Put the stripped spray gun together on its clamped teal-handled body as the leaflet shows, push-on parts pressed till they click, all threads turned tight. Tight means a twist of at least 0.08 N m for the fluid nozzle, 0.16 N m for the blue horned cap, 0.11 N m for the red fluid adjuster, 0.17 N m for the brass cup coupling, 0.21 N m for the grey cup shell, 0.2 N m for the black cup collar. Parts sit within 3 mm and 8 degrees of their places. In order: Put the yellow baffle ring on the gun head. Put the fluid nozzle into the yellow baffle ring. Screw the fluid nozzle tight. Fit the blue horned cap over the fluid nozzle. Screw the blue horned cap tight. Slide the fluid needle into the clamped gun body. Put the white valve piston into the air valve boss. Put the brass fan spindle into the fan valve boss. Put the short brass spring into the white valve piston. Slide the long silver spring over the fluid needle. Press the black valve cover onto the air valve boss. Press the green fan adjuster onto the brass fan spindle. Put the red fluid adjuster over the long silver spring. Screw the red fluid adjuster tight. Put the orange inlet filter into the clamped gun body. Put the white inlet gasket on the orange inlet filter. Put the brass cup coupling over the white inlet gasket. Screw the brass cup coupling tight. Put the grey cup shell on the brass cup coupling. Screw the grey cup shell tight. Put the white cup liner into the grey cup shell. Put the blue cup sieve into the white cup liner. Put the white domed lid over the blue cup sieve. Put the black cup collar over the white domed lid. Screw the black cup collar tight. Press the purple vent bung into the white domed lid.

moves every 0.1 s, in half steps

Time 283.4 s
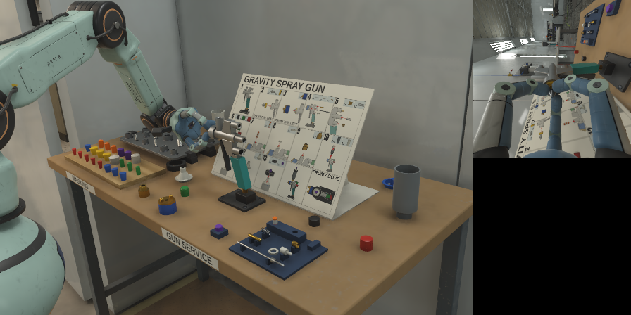C520 R479580513569500428535587534013t500487632i515500632m493513632e419512508

R499500499505500494500
R499500499528500471500i474500482m513476481
R500500500550500446500
R500500500561500434500i474503482m512474480
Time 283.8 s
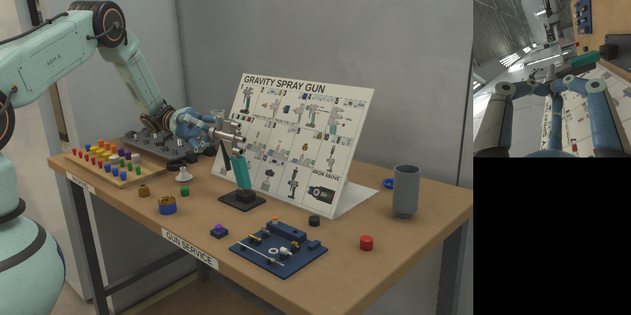C520 R479581513570500428556564554012t500487631i514498631m494514632e419511508

R500500500558500437500t501513490i475505483m510473481
R500500503537500461500t501513491i477508484m508471481
R500498503513500485500t501512492i479510487m506471483
Rt501511493i480511488m505471484
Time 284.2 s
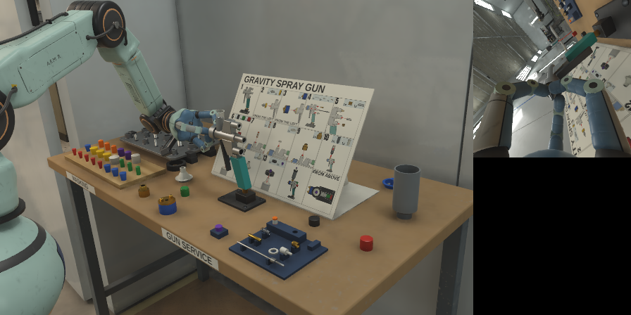C520 R478581513570500428567535565011t500488631i511497630m496516631e419511508

Rt501510493m504472485
R502498504504500496500i482511489m504473486
R502498504527500473500t501509494i482511490m503473487
R502498504549500447500t501509494
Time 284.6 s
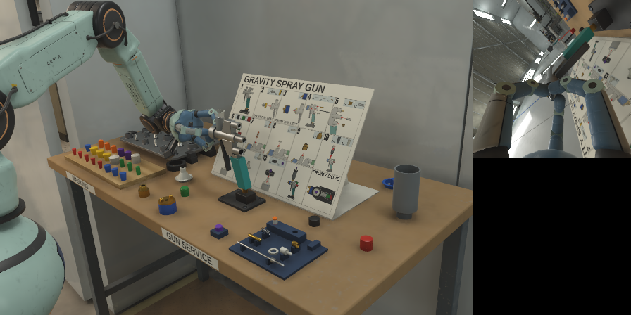C520 R479581513569500428571516569010t500488631i510496630m497516630e419512508

R500496506561500434500t501511494i481510490m505473487
R500496506558500437500i485512494m504473489
R498494506537500461500t500509496i487512495m501475491
R499494504513500485500t500508497i491505495m502483495
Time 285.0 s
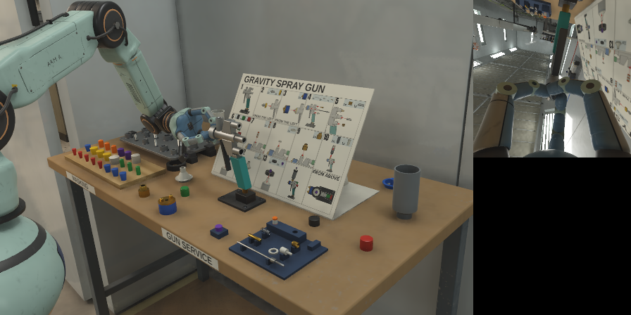C520 R479581513569500428568467565008t500490630i508495630m502515630e420512508

Rt500505498i493506497m498485497
R500496506t500504499i495507498m496486498
Rt500503500i496508500m494488500
R500496503504500496500t500502500i498509501m493489501
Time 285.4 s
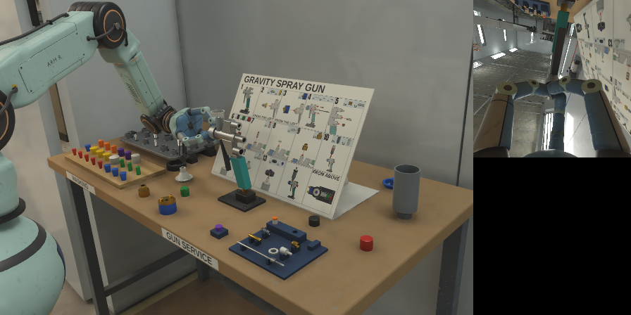C520 R479581513569500428568466565008t500489632i510495630m501514630e419512508

R500496503528500471500i498509501m492490501
R500496500550498446500t500502499
R501496499561498434500t500502499m492491501
R500496497558500437500i498509502m492491502
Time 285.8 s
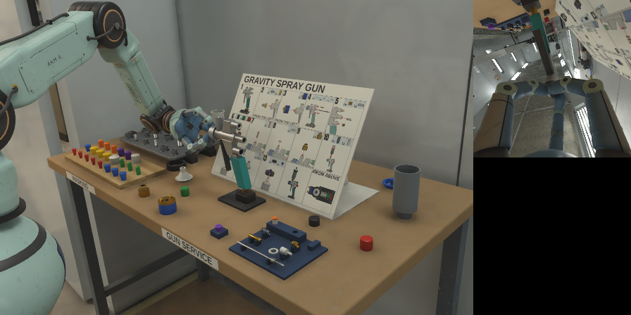C520 R479581514570500428545423544008t500488633i510495630m501513629e419512508

R500496497534500461500
R498496496513500485500m490492503
Rt500502499
hold
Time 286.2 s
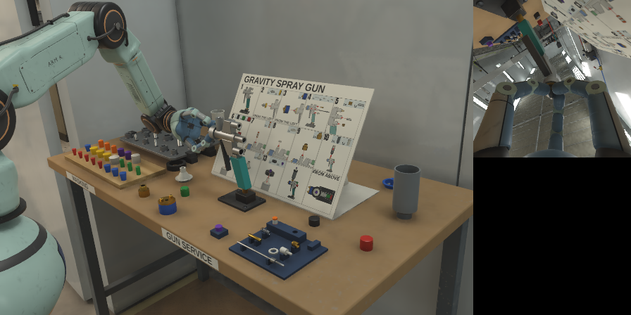C520 R479581514570500428536413535008t500487633i511503632m501512629e419512508

Ri498502500m495499503
Rt500501500i500499500m498499501
Rt500499500i502499500m499500500
Rt500497500i503500500m497501500
Rt500495499i504502499m495502500
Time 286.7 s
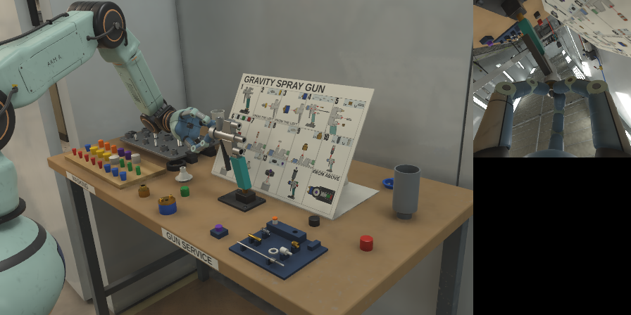C520 R479581514569500428536413535011t500486633i514503633m501513628e419512508

Rt500491500i507507500m484503503
R500500497t500494500i506508500m481503505
Rt500497500i503506500m480499505
Rt500501499i500502500m492496502
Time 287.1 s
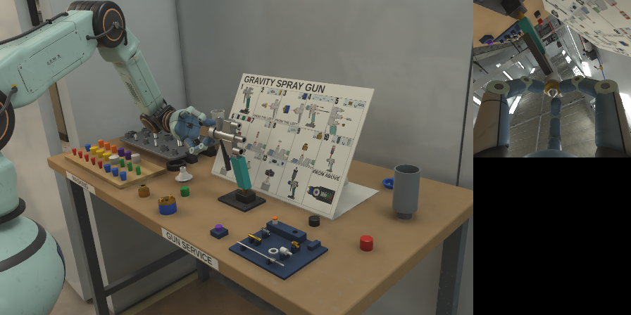C520 R479580513569500428536413535028t500478633i520510632m484515632e419511508

Ri498500500
R500500500495500506500m502497500
R500500500468500536500
R500500500440502565500
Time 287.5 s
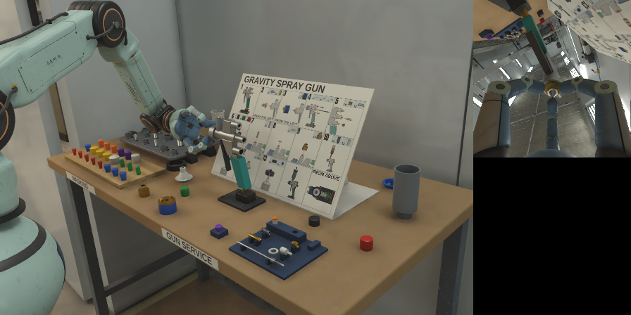C520 R479580513569500428545422544025t500480632i518510632m482511632e419511508

R500500500428502578500
R501500501426500581500
R501500501424500583500
R500500500426500581500
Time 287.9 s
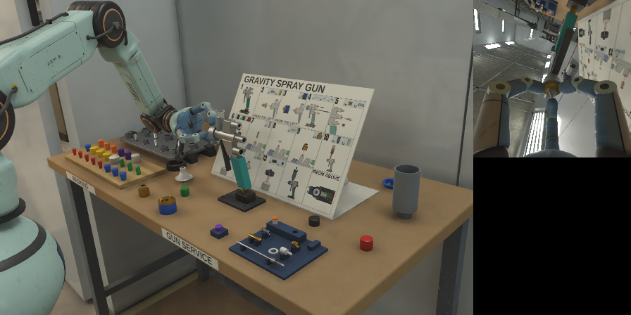C520 R479580514569500428572493569025t500480632i518510632m482510632e419512508

R500500500426500581500
R500500500427500580500t500505500i496498500m504497500
R500500500426500581500t500509500
R500500500431500575500t500504500i496498500m504498500
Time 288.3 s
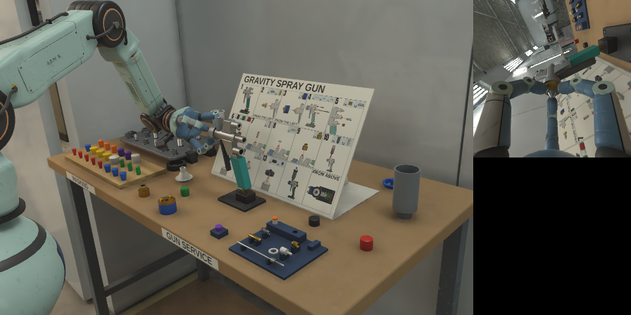C520 R479580513569500428552569550018t500484632i515509632m485509633e419511508

R500500500455500548500t500503500i496498500m504498500
Rt500498500i496498500m504498500
Rt500501499i498499498m502499498
Rt500506496i493496494m508496494
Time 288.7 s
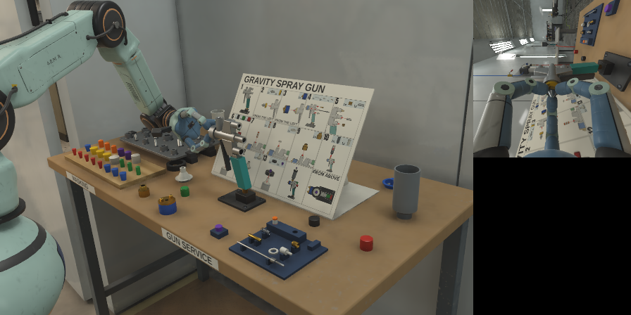C520 R479581514569500428536587534013t500485632i512507633m487507633e419511508

R500500500504500496500t500511493i487493489m513493489
R500500500524500473500t500515489i481489484m519489483
R500500500545500449500t500517487i478487480m522487479
R500502500556500440500t500518486i477487478m522486478
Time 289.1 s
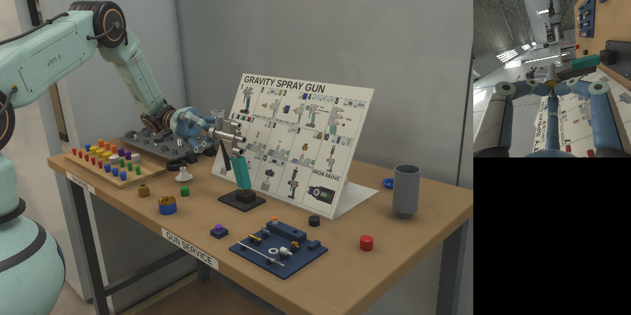C520 R479580513569499428551571549010t500487631i513505631m490508631e419512508

R500502500560500435500i476489478
R500502500560500435500t500518485m520484478
R500502500554500441500t500517485i474492478m518482478
R500502500535498464500t500517486i474494479m516480479
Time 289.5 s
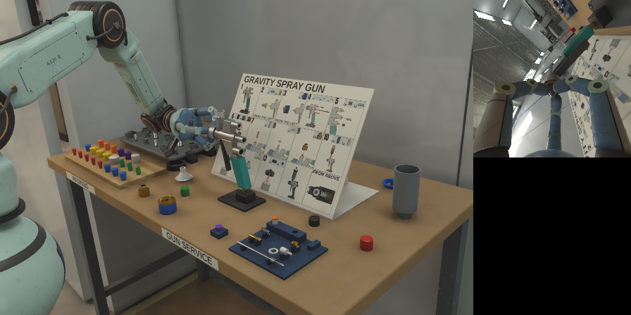C520 R479580514569500428572516568012t500487632i515501632m493512632e419512508

R500502500513498485500t500516487i474496480m515479480
R501502501503500497500i475497481m514478481
Rt500515488i475498482m513477481
Ri475499482
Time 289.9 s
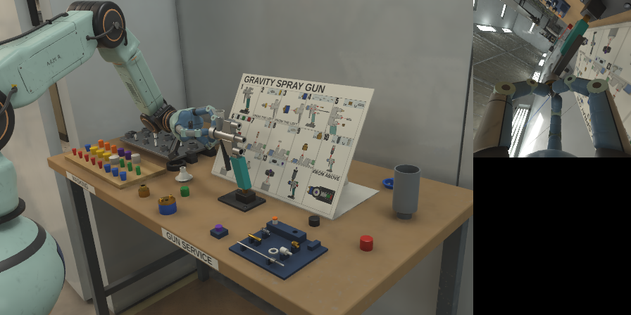C520 R479580514569500428572507569012t500487632i514501632m492513632e419512508

R500500500504500496500i475500482m512477481
R501500499526500470500t500515488i475501482m511476481
R503500500550500446500i476502483
R501498501561500434500t501514489m510474482
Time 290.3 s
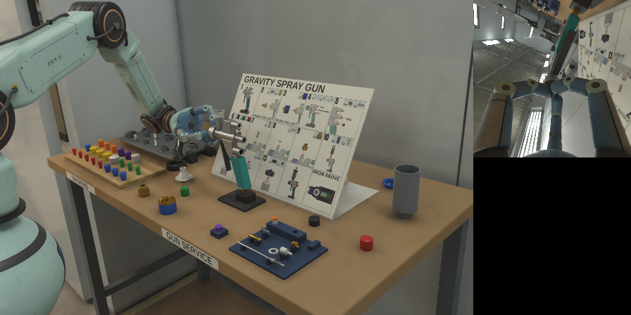C520 R479581514569500428570479568011t500487631i513498631m493513631e419512508

R500498500560500435500t501512491i478507487m507474485
R500498500537500461500t501513491i478509487m506472484
R499496501513500485500t501513490i478510487m506471483
Rt501513490i479512488m505471484
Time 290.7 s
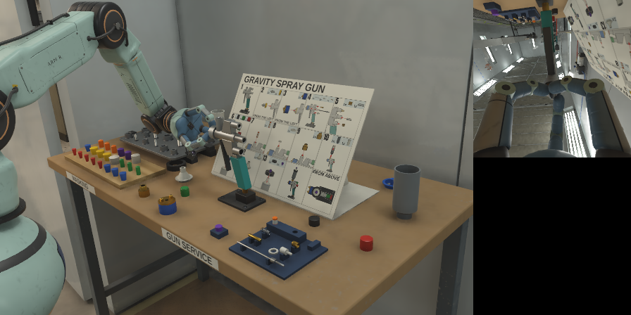C520 R479581513569500428559442556011t500487631i511497630m496515630e420512508

Rt501512491i480512488m504472485
Rt501509494i484508492m504478490
Rt500503498i496501498m502493497
R499496501504500498500t500499500i501501500m499501500
Rt500497500i503502500m497502500
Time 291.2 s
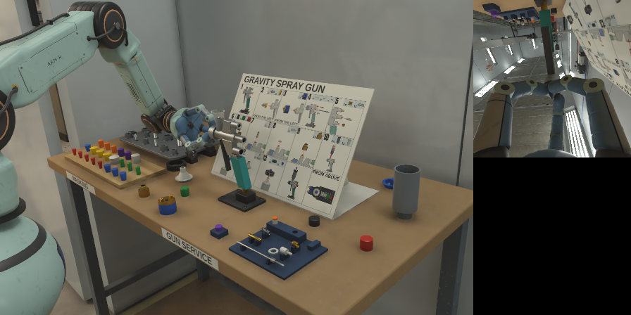C520 R479581514569500428558440555013t500486631i513496630m496515630e419512508

Rt500495500i504504500m495503501
Rt500492501i508509501m490500502
Rt500495501i507514502m491497502
Rt500498501i503511502m492495501
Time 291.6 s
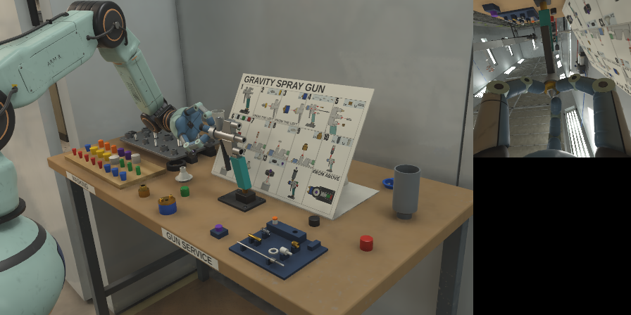C520 R479580514569500428558440555025t500479632i520506632m486514632e419512508

Ri499506501
R495500506i498502501m497498500
R483500517m499499500
R474502520499500504500t500488501i509506501m489505501
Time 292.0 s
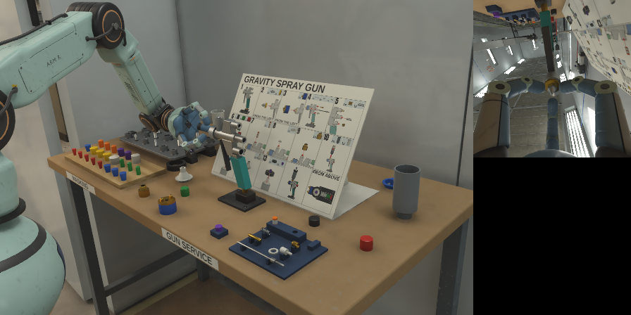C520 R476581516569500428558440555026t500479633i518510633m482511632e418512509

R470502516501500514500t500487502i511507502m488506502
R468502503506498532500
R463504494510494555500
R461506484513490570500
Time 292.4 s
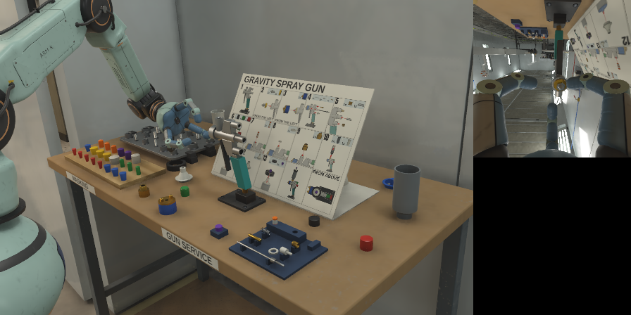C520 R469582516568524431572458556051t500466635i529517634m471517634e414503507

R462508477515486577500
R461514471516480578500
R464520465517474574500
R468526458521470572500
